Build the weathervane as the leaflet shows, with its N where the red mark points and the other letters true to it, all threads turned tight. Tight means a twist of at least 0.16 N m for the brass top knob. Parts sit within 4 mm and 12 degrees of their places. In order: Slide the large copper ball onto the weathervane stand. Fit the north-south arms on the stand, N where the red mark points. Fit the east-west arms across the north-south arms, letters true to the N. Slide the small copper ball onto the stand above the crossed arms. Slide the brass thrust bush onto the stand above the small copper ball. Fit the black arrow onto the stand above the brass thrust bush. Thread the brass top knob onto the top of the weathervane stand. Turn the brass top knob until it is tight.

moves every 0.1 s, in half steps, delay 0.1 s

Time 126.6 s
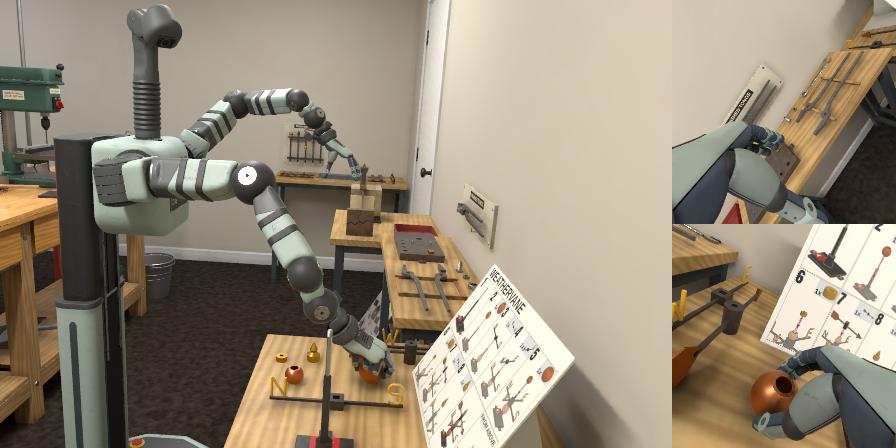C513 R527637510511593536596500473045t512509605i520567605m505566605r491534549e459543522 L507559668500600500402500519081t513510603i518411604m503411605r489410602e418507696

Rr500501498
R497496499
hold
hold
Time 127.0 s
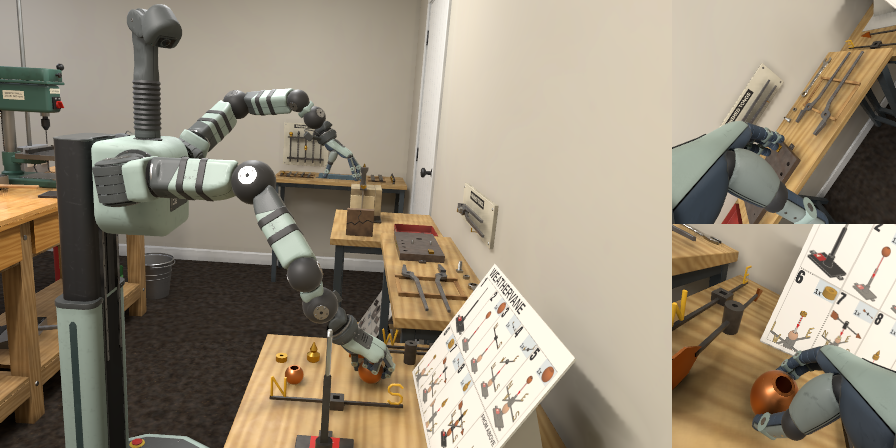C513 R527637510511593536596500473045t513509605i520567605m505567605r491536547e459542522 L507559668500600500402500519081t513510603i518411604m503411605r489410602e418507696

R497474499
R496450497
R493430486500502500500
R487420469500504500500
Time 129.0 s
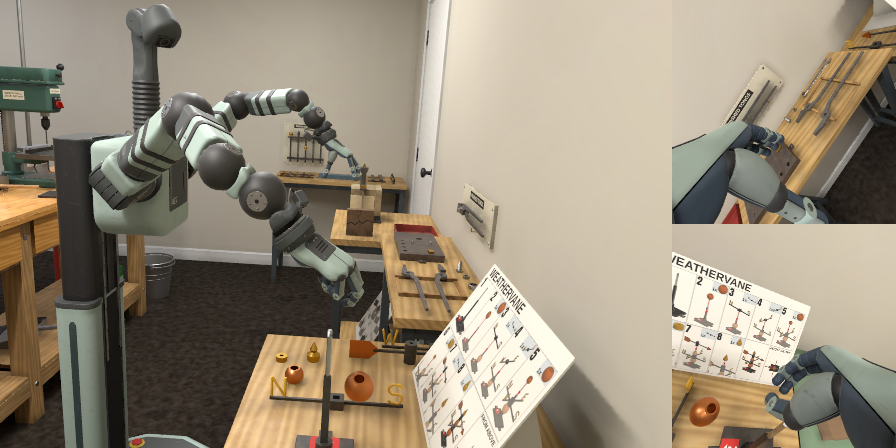C513 R506572447519593533587500450010t514530602i519553603m505553603r491536547e433510492 L507558668500600500402500519081t513510603i518411604m503411605r489410602e418508696

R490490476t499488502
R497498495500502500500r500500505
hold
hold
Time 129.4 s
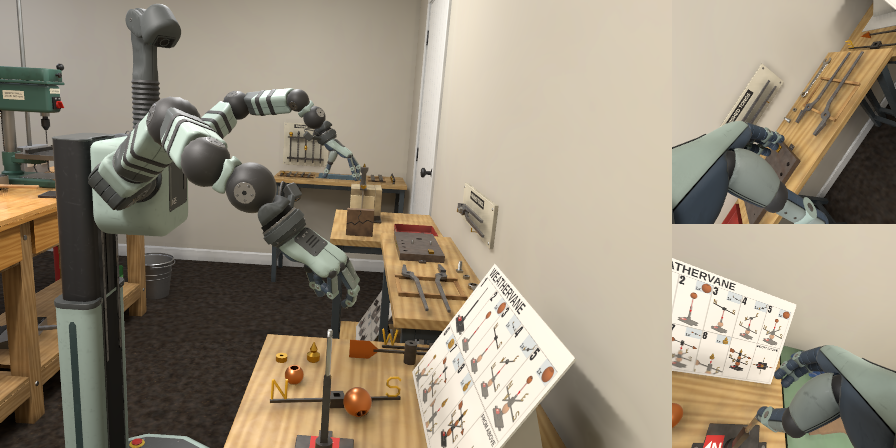C513 R504569440519593533586500448035t513515604i520563605m505564606r491534553e430513487 L507558668500600500402500519081t513510603i518411604m503411605r489410602e418508696

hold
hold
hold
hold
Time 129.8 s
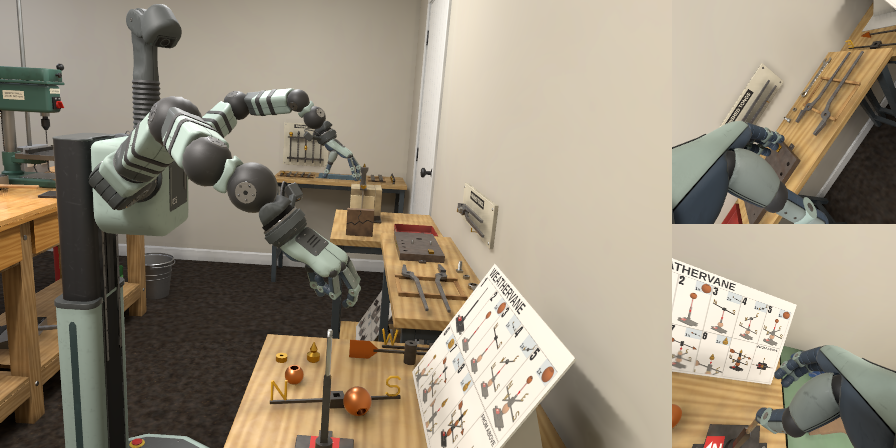C513 R504569441520593532586500448036t513515605i520563605m505564606r491534556e430512487 L507559668500600500402500519081t513510603i518411604m503411605r489410602e418508696

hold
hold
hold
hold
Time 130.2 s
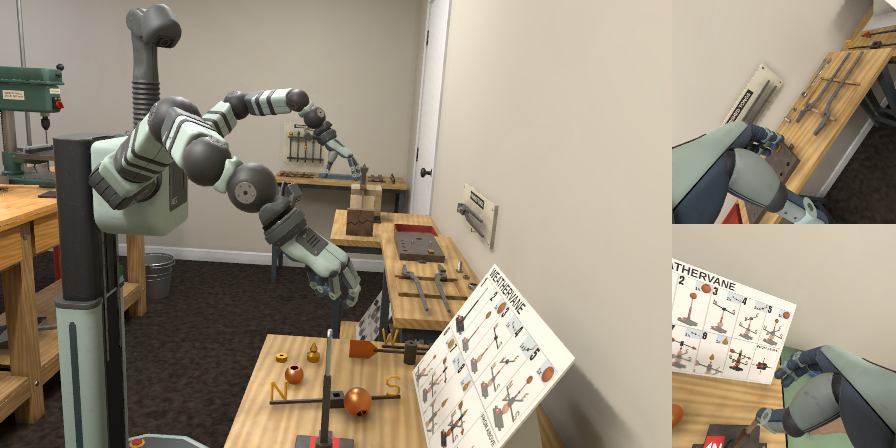C513 R504569441520593532586500448036t513515605i520563605m505564606r491534556e430512487 L507559668500600500402500519081t513510603i518411604m503411605r489410602e418508696

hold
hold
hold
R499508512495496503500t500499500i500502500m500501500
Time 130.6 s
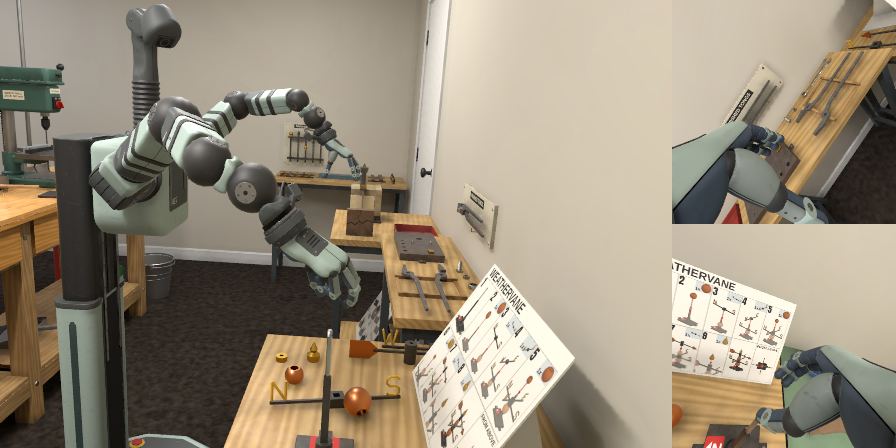C513 R504569441520593532586500448036t513515605i520563605m505564606r491534556e430512487 L507559668500600500402500519081t513510603i518411604m503411605r489410602e418508696

R503518523489490505500t500495500i500505500m500505500
R506528535484484508500t500492500i500508500m500508500
R508536543480480510500t500489500i500510500m500510500
R508540547477478512500t500488500i500511500m500511500
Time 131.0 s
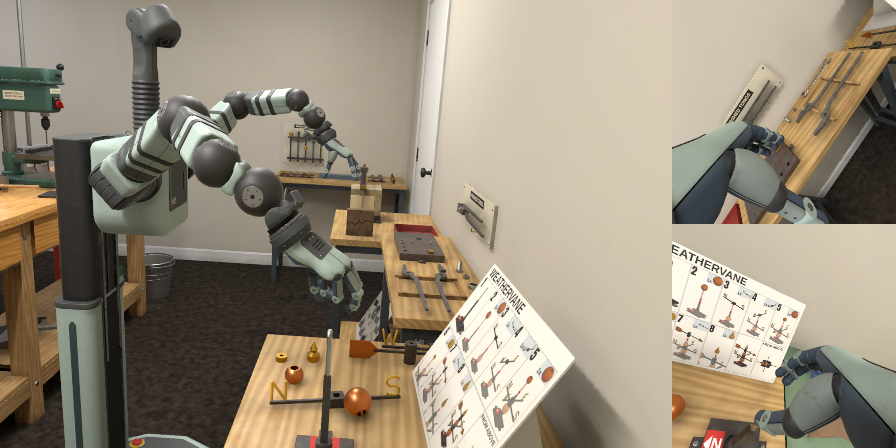C513 R505575446512596525590500456047t513510605i520570605m505570606r491534556e437512494 L507558668500600500402500519081t513510603i518411604m503411605r489410602e418508696

R508542547474478511500t500488500i500511500m500511500
R509544549473476509500i500508500
R507544550475476508500
R507544550474478506500
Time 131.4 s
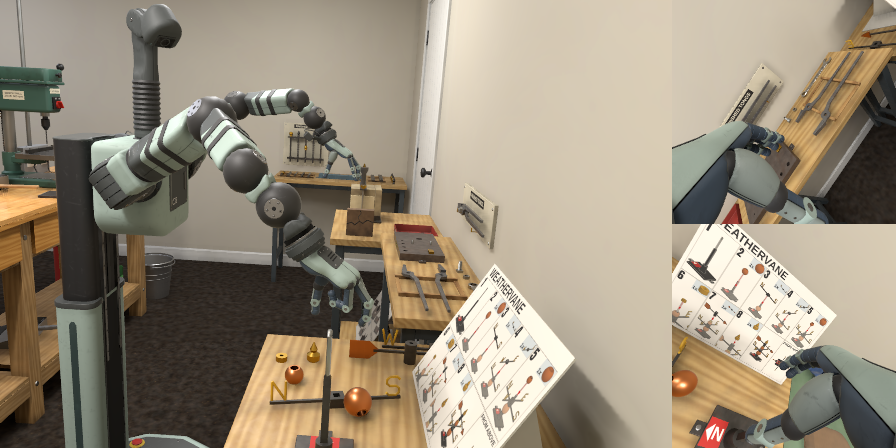C513 R507585456502600507596500473072t512497605i520582605m505581606r491534556e446513508 L507559668500600500402500519081t513510603i518411604m503411605r489410602e418508696

R507546550473478504500
R507546550473476504500
R507544550473476504500
R506544548472476503500
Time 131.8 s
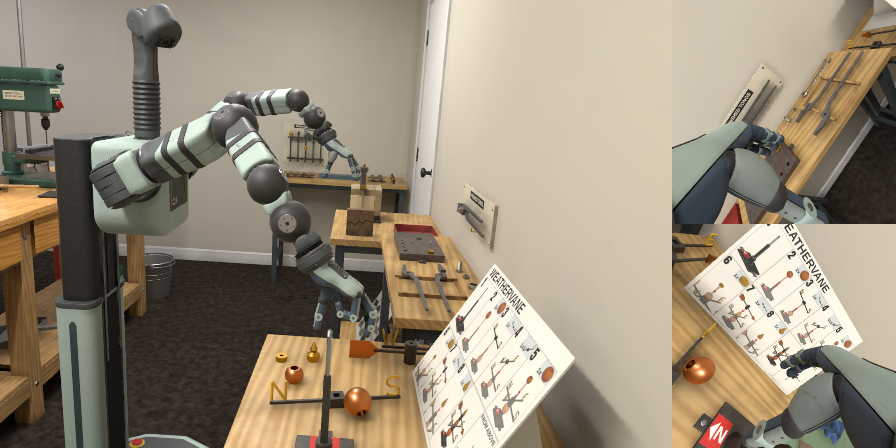C513 R509594465499599489599500489074t512496605i520583605m505582606r491534556e451516519 L507559668500600500402500519081t513510603i518411604m503411605r489410602e418508696

R506546548471476501500
R506548548473478500500e519540571
R506546548474478497500e516544568
R505546547473476495500
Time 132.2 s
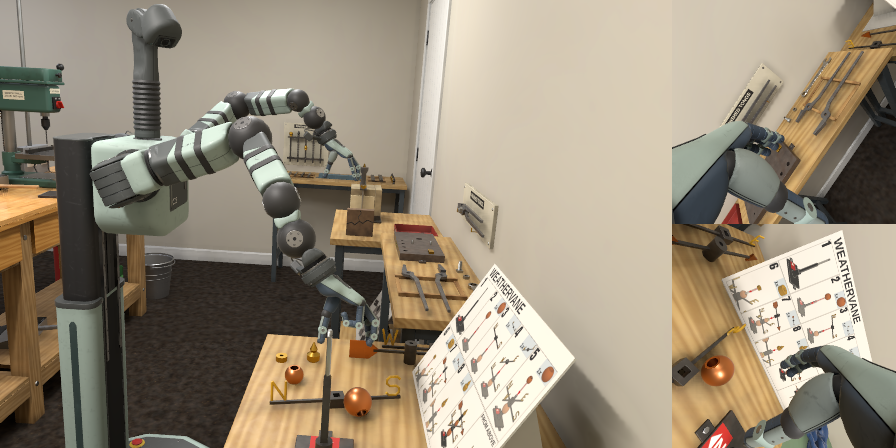C513 R512606477503594466600500509074t512496605i520583605m505582606r491534556e457525538 L507559668500600500402500519081t513510603i518411604m503411605r489410602e418508696

R505548547473476495500e505536555
R505546542475478495500e502526539
R504542536478480495500e502522526
R505544520483486497500e504522504
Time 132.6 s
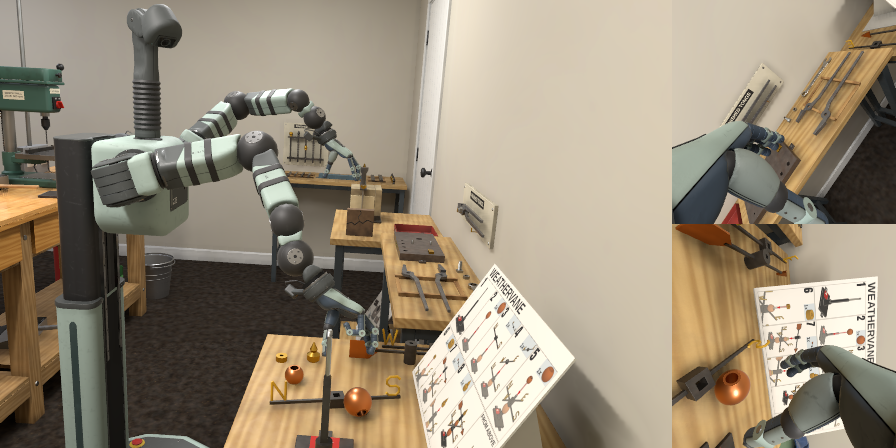C513 R514615486513586451597500525074t512496605i520583605m505582606r491534556e457530547 L507559669500600500402500519081t513510603i518411604m503411605r489410602e418508697

R506546504489490496500e507522483
R506538490494494496500e509522473
R505526487e507516474
R502510490e503506483
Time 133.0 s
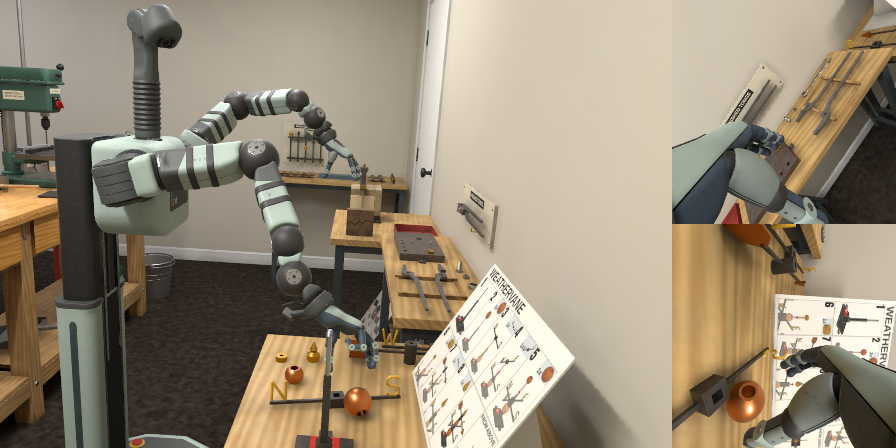C513 R516625487519581444595500533074t512496605i520583605m505582606r491534556e459535544 L507559668500600500402500519081t513510603i518411604m503411605r489410602e418508697

hold
R497498499
hold
hold
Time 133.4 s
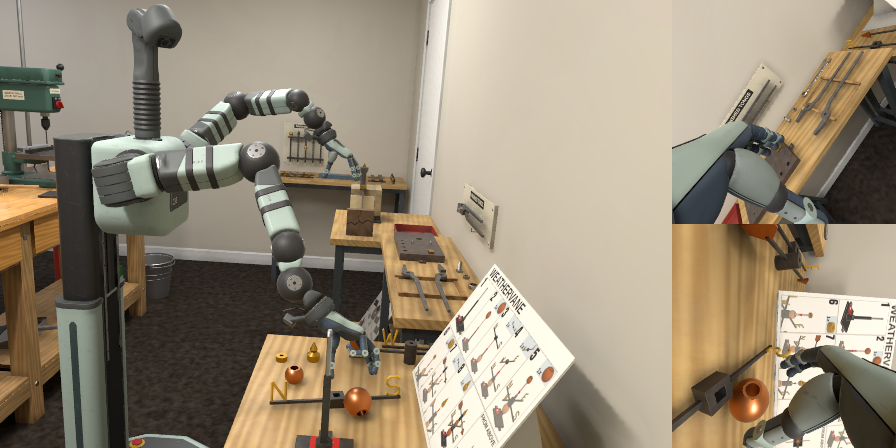C513 R516626486519581444595500533074t512496605i520583605m505582606r491534556e459535543 L507559669500600500402500519081t513510603i518411604m503411605r489410602e418508697

hold
hold
R499500498
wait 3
R502514490497500499500
R506532481496502500500
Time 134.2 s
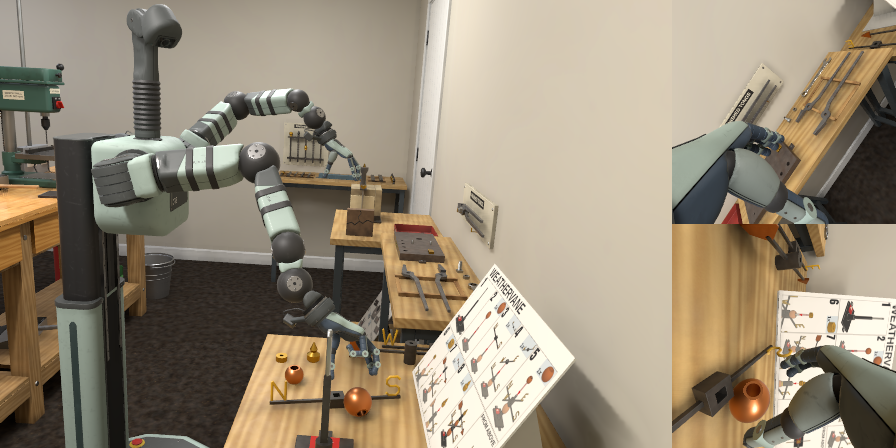C513 R516626486519581444595500533074t512496605i520583605m505582606r491534556e459535543 L507559669500600500402500519081t513510603i518411604m503411605r489410602e418508696

R507538479497502499500
R506536477497500499500t500501500i500498500m500499500
R505528479t500505500i500495500m500496500
R501520484
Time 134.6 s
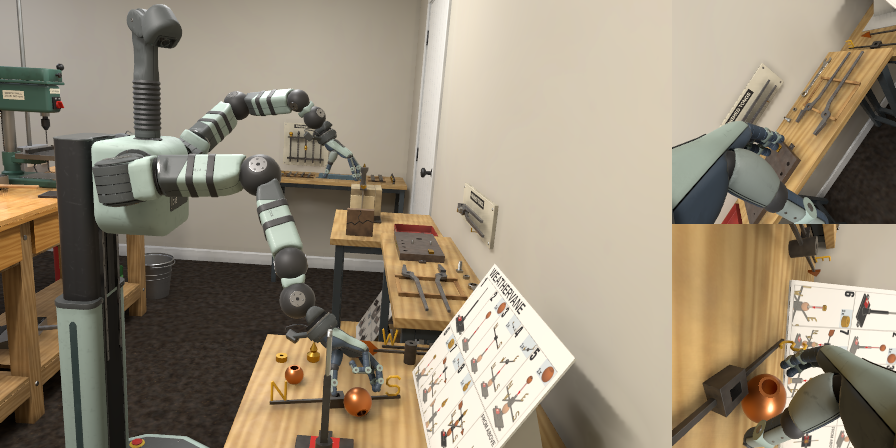C513 R518633482519579442595501532073t512496605i520582605m505582606r491534556e460542539 L507559668500600500402500519081t513510603i518411604m503411605r489410602e418508696

R500508491t500501500i500499500m500500499
Rt500506500i500497500m500497499r500500499
Rt500501500i500499500m500499500
Rt500504500i500498500m500497500
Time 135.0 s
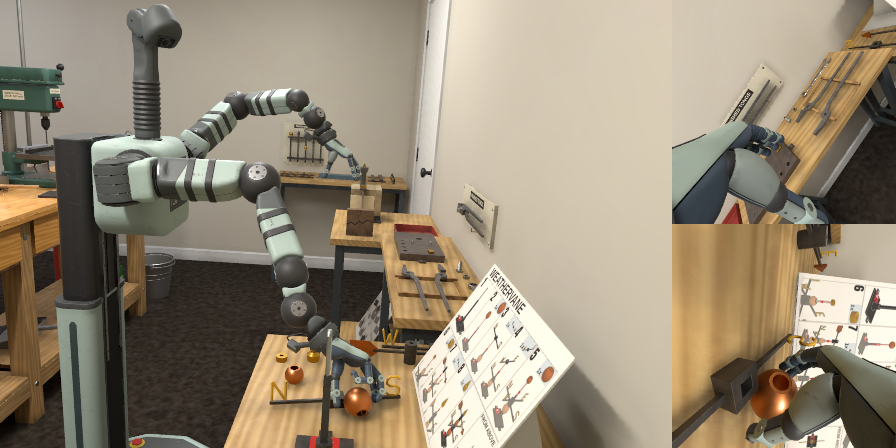C513 R519636480519579442595501532063t513502605i520577605m505578605r491534555e460545536 L507559668500600500402500519081t513510603i518411604m503411605r489410602e418508697

Rt500511500i500494500m500494500r500500498
Rt500501500i500497500m500497500r500500501
Rt500503500i500495500m500495500r500500501
Rt500497499i500495500m500494500
Rm500495500
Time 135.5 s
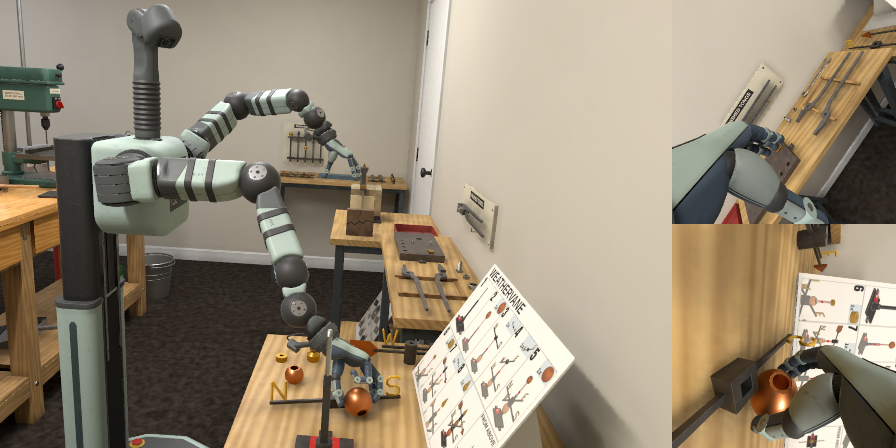C513 R519636480519579442595501532054t513507605i520573605m505573605r491534555e460545536 L507559668500600500402500519081t513510603i518411604m503411605r489410602e418508697

Ri500495500m500495500
R497500499i500495500m500495500
Ri500495500m500495500
Rt500511500i500497499m500498499r500500499
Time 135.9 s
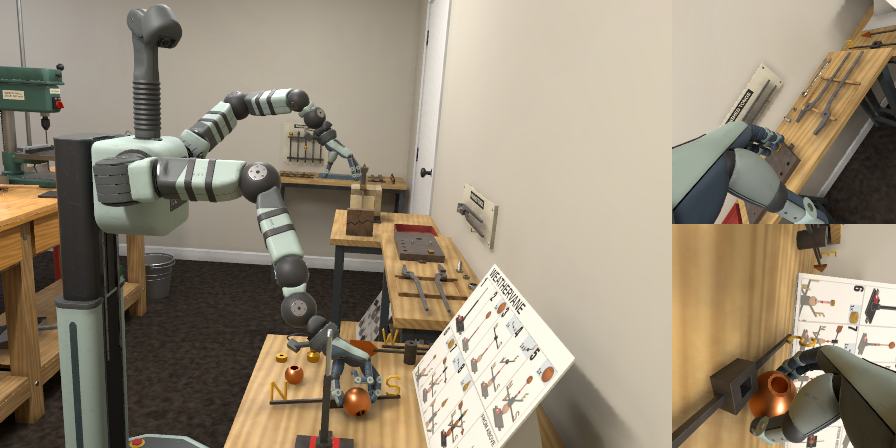C513 R519636480519579442595501532050t513505604i520567605m505567605r491534556e460545536 L507559669500600500402500519081t513510603i518411604m503411605r489410602e418508697

Rt501520499i499495499m500495499r500500497
Rt502526497i499492499m500493498
Rt502523497m500491498
Rt502523496i499488498m500488497r500500498
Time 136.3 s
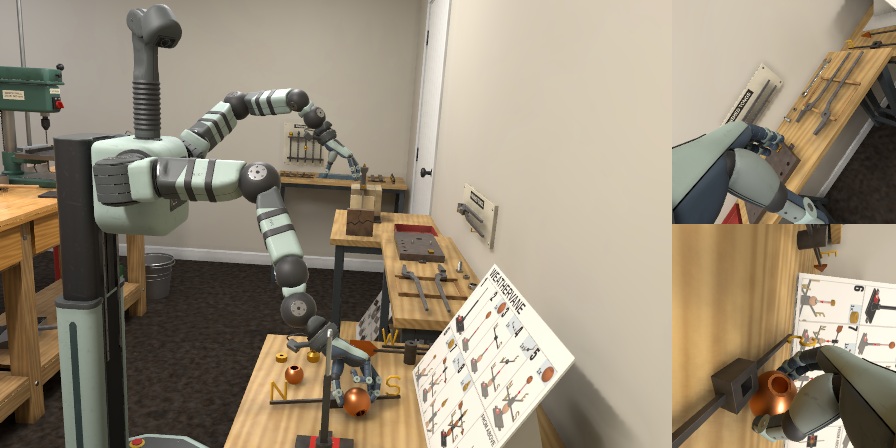C513 R519636480519579442595501532046t512508604i520567605m505567605r491534553e460545536 L507559668500600500402500519081t513510603i518411604m503411605r489410602e418508697

Rt502522497i499487498r500500498
Rr500500498
hold
R497496499r500500498
R497476499503502501500
R499452498507506501500
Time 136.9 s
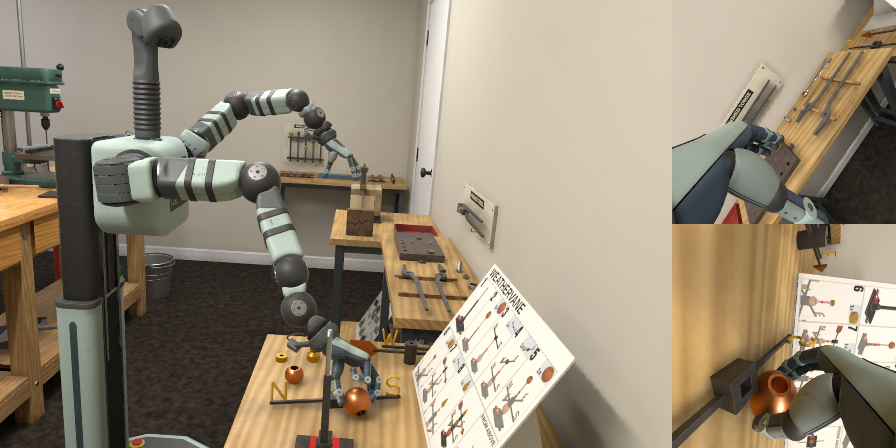C513 R519636480519579442595501532045t513508605i520566605m505566605r491534550e460543537 L507559668500600500402500519081t513510603i518411604m503411605r489410602e418508696

R499424498510508502500t501523496r500501498
R498406496513510503500
R499394494518514505500
R496392487521518505500
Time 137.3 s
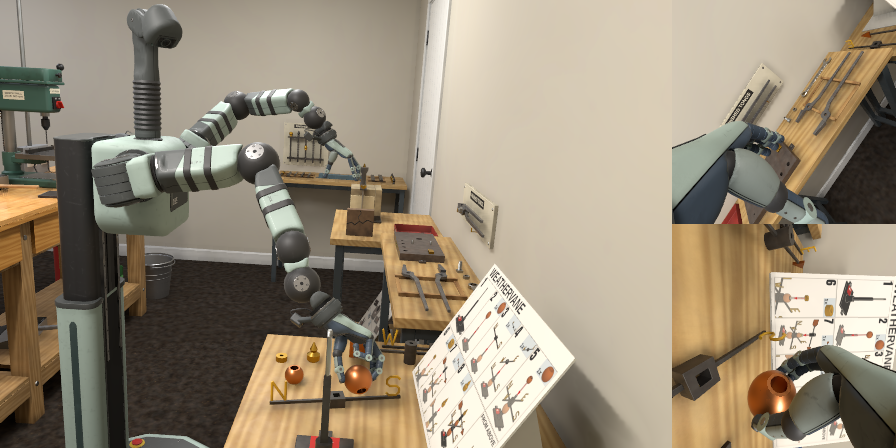C513 R519621480515583447596500527045t513508604i520566605m505566605r491535548e459532537 L507559668500600500402500519081t513510603i518411604m503411605r489410602e418508697

R491396478525520505500r500501499
R490404471530522505500
R489418465529522504500
R488434462528522502500
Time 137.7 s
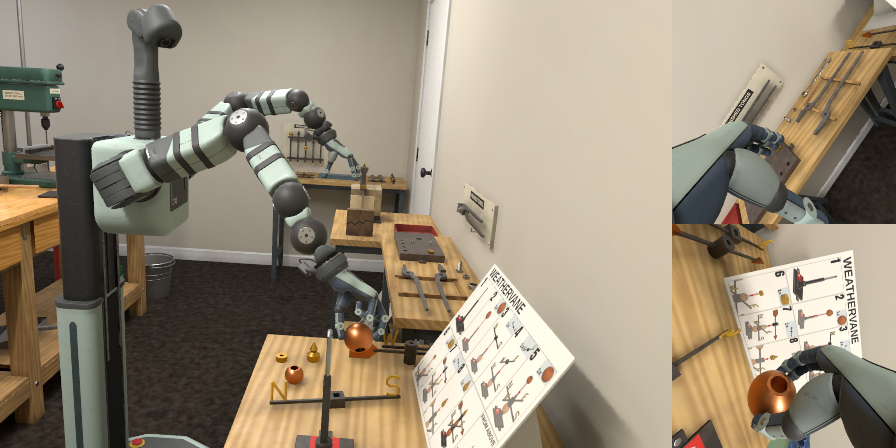C513 R517599476504592462599501512045t513508604i520566605m505566605r491536547e453515531 L507559669500600500402500519081t513510603i518411604m503411605r489410602e418508697

R486446458530522501500
R484456454531522500500
R481462453530524498500
R481466453530524497500
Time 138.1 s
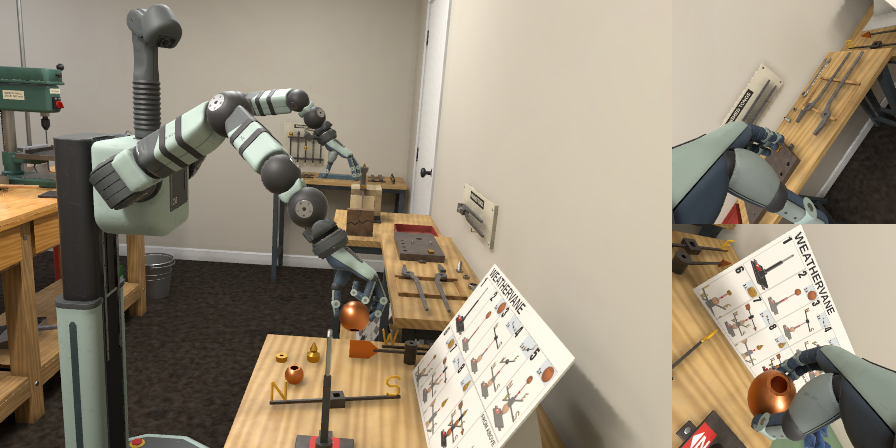C513 R514587467497599484600502495045t513508604i520566605m505566605r491536547e447509517 L507559668500600500402500519081t513510603i518411604m503411605r489410602e418508697

R482466455529522495500
R482466455529522495500
R480466454529524495500
R480466454528524493500
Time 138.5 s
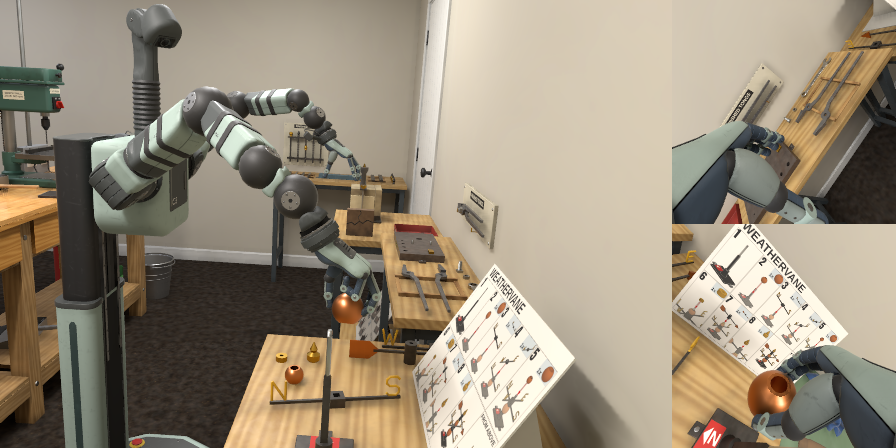C513 R510580457499600507597502477045t513508604i520566605m505566605r491536547e439508502 L507559668500600500402500519081t513510603i518411604m503411605r489410602e418508697

R480466456527522491500
R480468456526522489500
R480470459526522489500
R481472462524520490500
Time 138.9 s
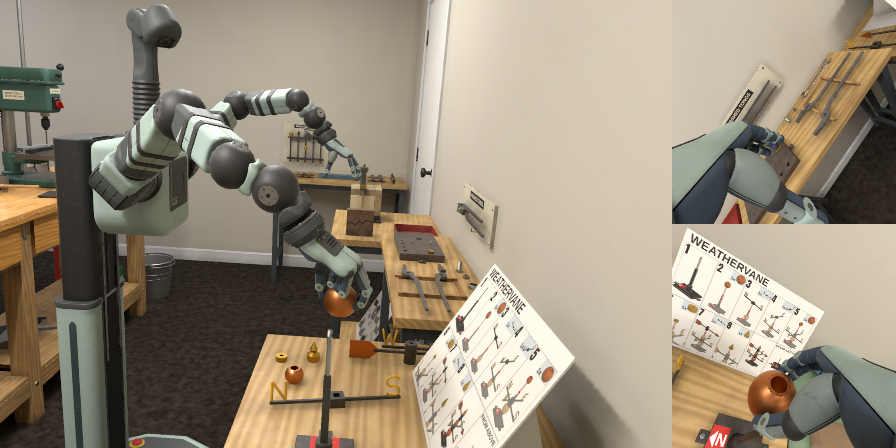C513 R507573448508596527592503461045t513508604i520566605m505566605r491536547e430510489 L507558668500600500402500519081t513510603i518411604m503411605r489410602e418508696

R485482470518516491500
R487498478513514491500
R492510488508508494500
R495518498
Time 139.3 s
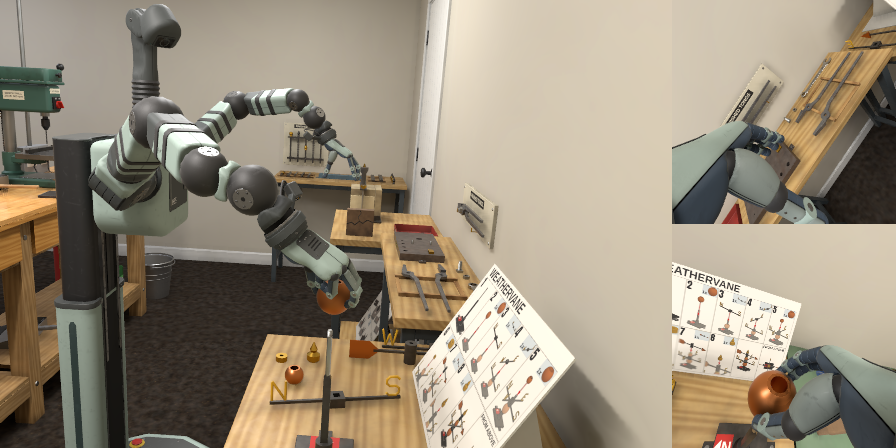C513 R504570440519590539586504449045t513508604i520566605m505566605r491536547e424513481 L507558668500600500402500519081t513510603i518411604m503411605r489410602e418508696

R496512502500502500500
R497502504
hold
hold
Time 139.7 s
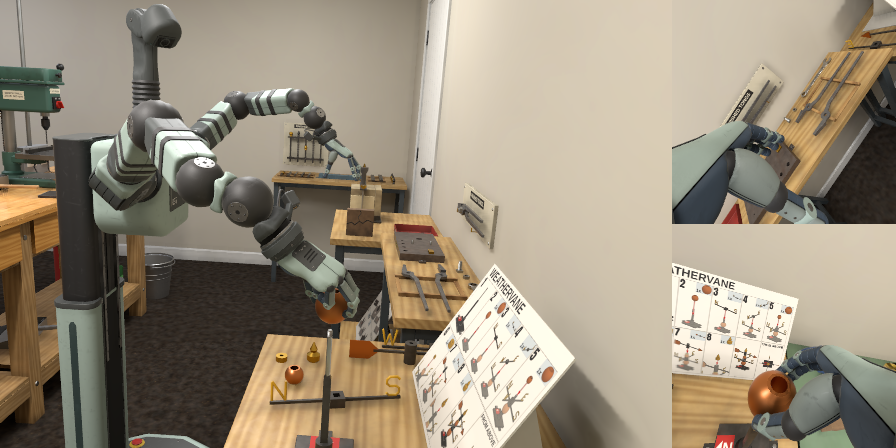C513 R504573440521589540585504448045t513508604i520566605m505566605r491536547e424514481 L507559668500600500402500519081t513510603i518411604m503411605r489410602e418508696

hold
hold
R497496504
R496496506
hold
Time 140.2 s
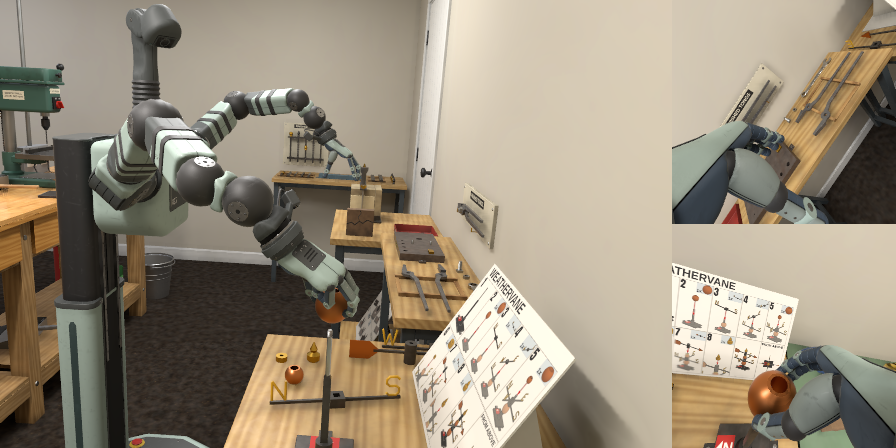C513 R504573440521589540585504448045t513508604i520566605m505566605r491536547e424514481 L507558668500600500402500519081t513510603i518411604m503411605r489410602e418508696

R497496504
hold
hold
R495514498
R495534494
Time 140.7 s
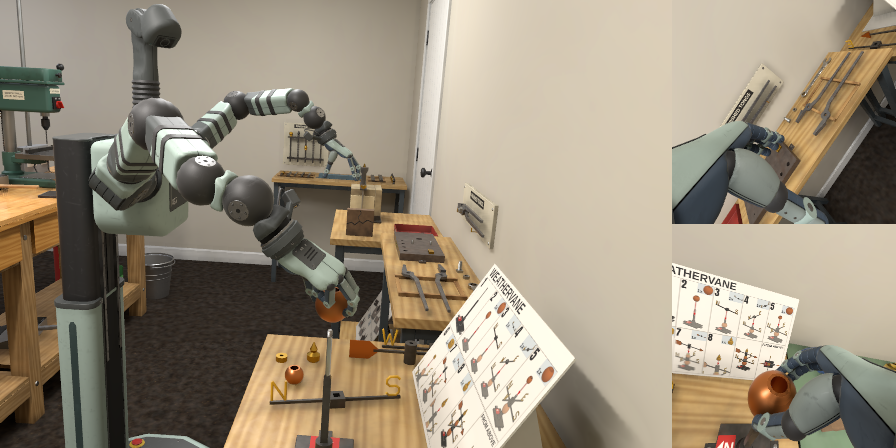C513 R504573440521589540585504448045t513508604i520566605m505566605r491536547e424514481 L507558668500600500402500519081t513510603i518411604m503411605r489410602e418508696

R496552496
R496562500
R496564502
R497556504
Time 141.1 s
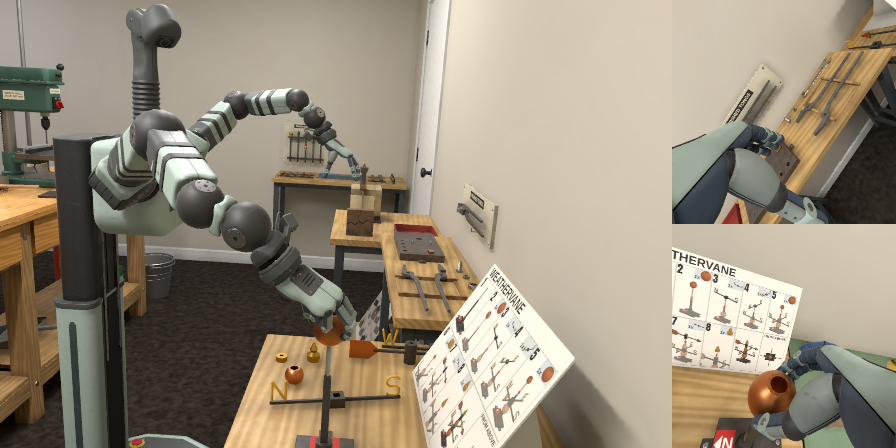C513 R503586439521589540585504448045t513508604i520566605m505566605r491536547e426521479 L507558668500600500402500519081t513510603i518411604m503411605r489410602e418508696

R496542502497500499500
R496530502
R497522504
R496516502
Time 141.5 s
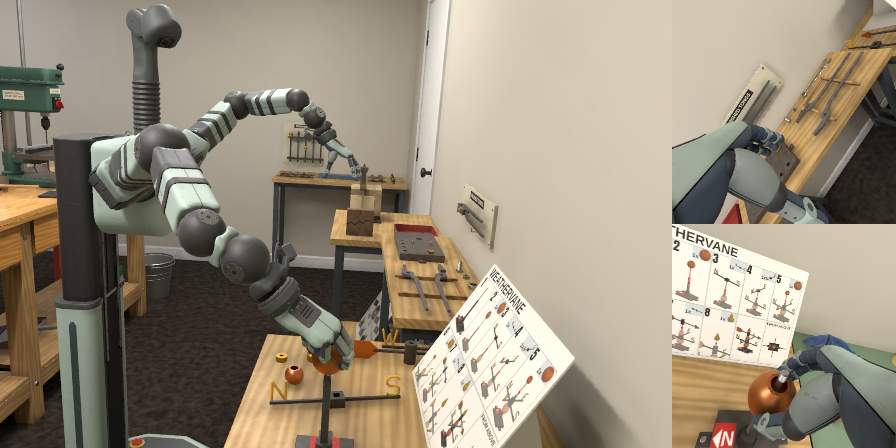C513 R503595439521589539585503448045t513508604i520566605m505566605r491536547e428525478 L507559668500600500402500519081t513510603i518411604m503411605r489410602e418508696

R496520502
R498528501
R496544502
R496558502
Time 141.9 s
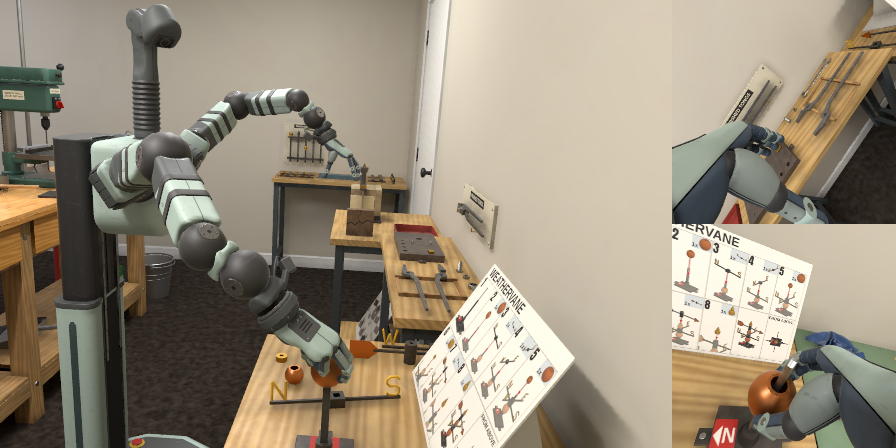C513 R503600439521590539585503448045t513508604i520566605m505566605r491536547e428528477 L507558668500600500402500519081t513510603i518411604m503411605r489410602e418508696

R496566502
R498566501
R496560502
R496550502
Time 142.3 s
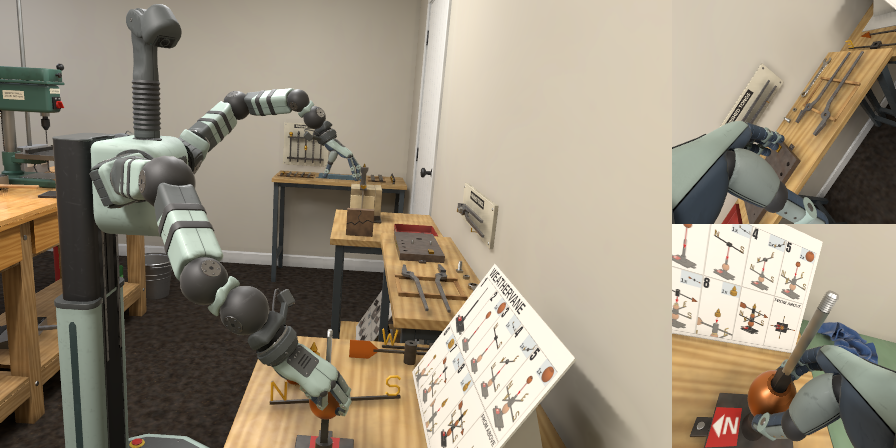C513 R503615439521590540585503448045t513508604i520566605m505566605r491536547e430539476 L507558668500600500402500519081t513510603i518411604m503411605r489410602e418508696

R496536502
R496522502
R496508502
R496500502
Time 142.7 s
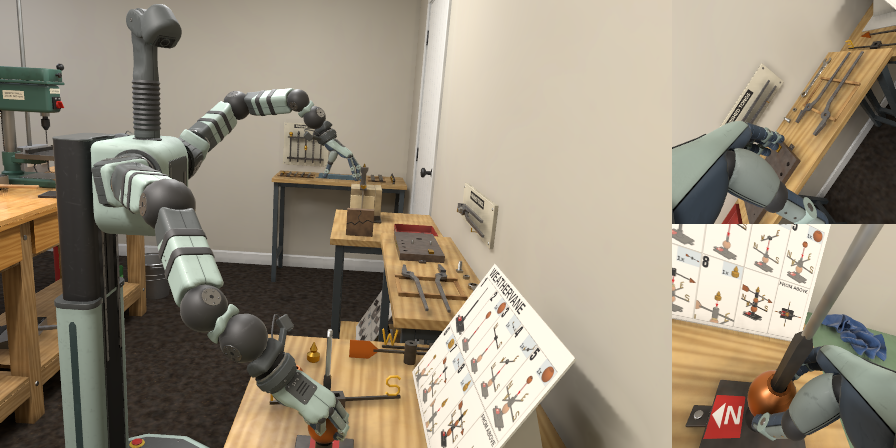C513 R503624439521589540585503448045t513508604i520566605m505566605r491536547e430547475 L507558668500600500402500519081t513510603i518411604m503411605r489410602e418508696

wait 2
Rt500512499i499494499m500495499
Rt499500500i500499500m500499500
Rt500499500i500501500m500501500
R496498502
Rt501500500i500501500m500501500
Rt500499500i500501500m500501500
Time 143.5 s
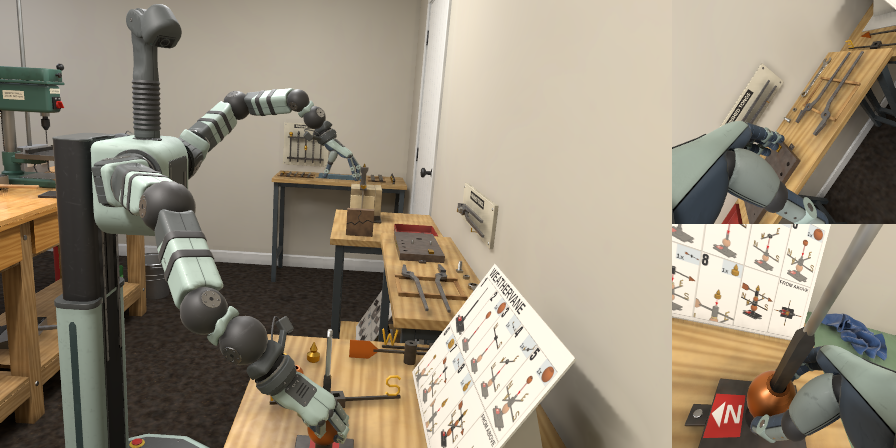C513 R503625439521589540585503448049t513506604i521568605m505568605r491536547e430548475 L507558668500600500402500519081t513510603i518411604m503411605r489410602e418508696

Rt500496500i500505500m500505500
Rt500494500i499509500m500508500r500499504
Rt500497500i499507500
Ri500503500r500499504
R496486497t500499500i500502500m500503500r500499505
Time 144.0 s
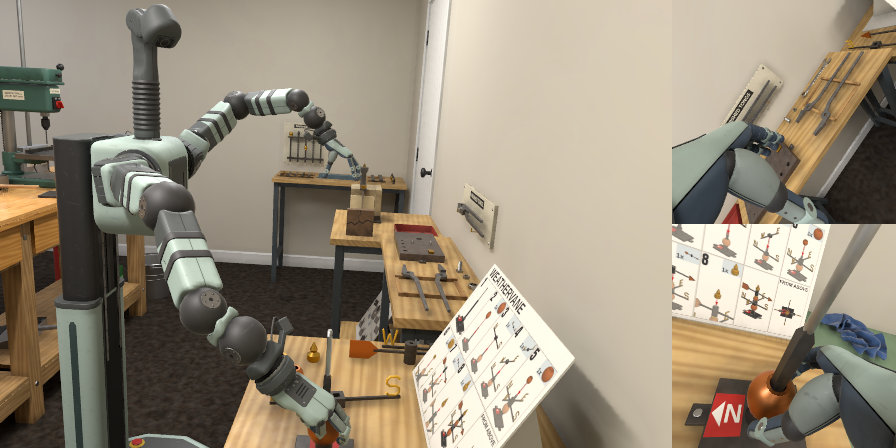C513 R503625439521589540585503448061t513502605i520576605m505575605r491535550e430548475 L507558668500600500402500519081t513510603i518411604m503411605r489410602e418508696

R493468490t500498500i500503500m500503500
R487448482t500504500i500496500m500496500r500499504
R480430474i500495500
R479416470
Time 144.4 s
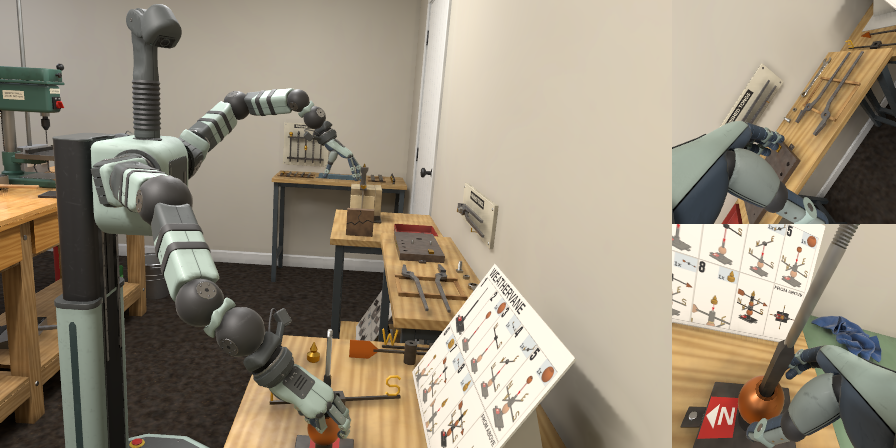C513 R502619437521590539585503448063t513501605i520577605m505577605r491534554e428544474 L507559668500600500402500519081t513510603i518411604m503411605r489410602e418508696

R478408469500502500500i500501500m501500500e483464493
R479404477500504500500t500506500i500497500m500497500r500500499
R481400489500508500500t500501500i500499500m500499500r500501500
R482402509498516501500t500503500m500498500
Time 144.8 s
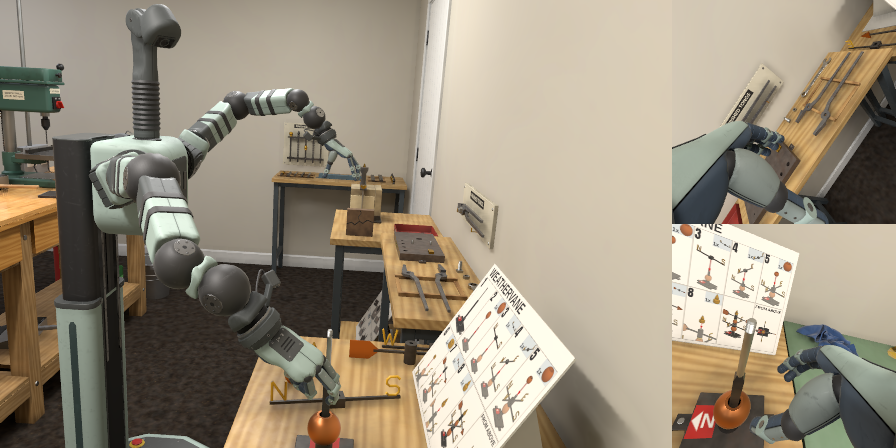C513 R497597429522590539584503446052t513508605i520572605m505572605r491534555e423529474 L507558668500600500402500519081t513510603i518411604m503411605r489410602e418508696

R484406530498522501500t499500500i500499500
R490416552496528502500
R495436572497534504500r500499500
R500458585497536504500
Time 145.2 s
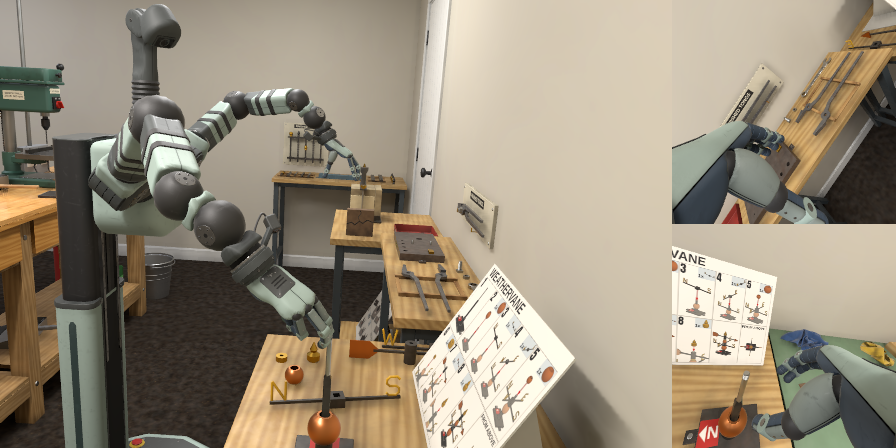C513 R495579435527590534575502433050t512508605i520571605m505571605r491534556e425509485 L507558668500600500402500519081t513510603i518411604m503411605r489410602e418508696

R504476594497536504500
R506490598497534504500
R508502597497534504500
R509516594497532504500e535490616
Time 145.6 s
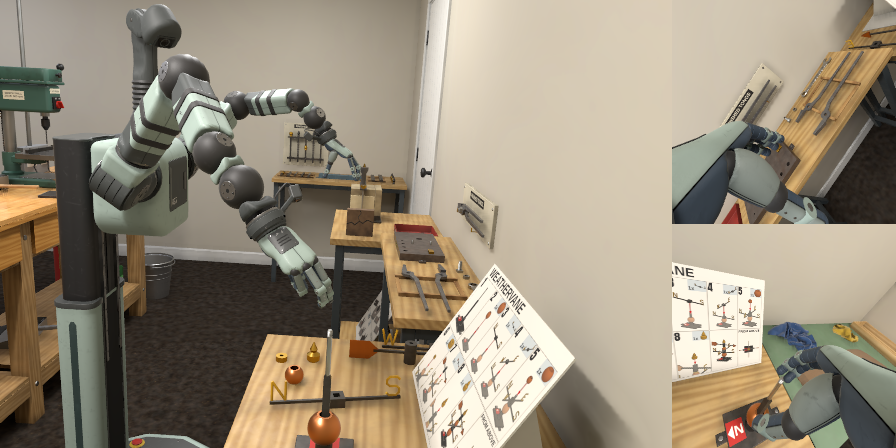C513 R496573454534591523553502416050t512508605i520571605m505571605r491533556e429493510 L507559668500600500402500519081t513510603i518411604m503411605r489410602e418508696

R509532589497530504500e538508608
R510548578497528504500
R511560564499524503500
R511568548499518503500
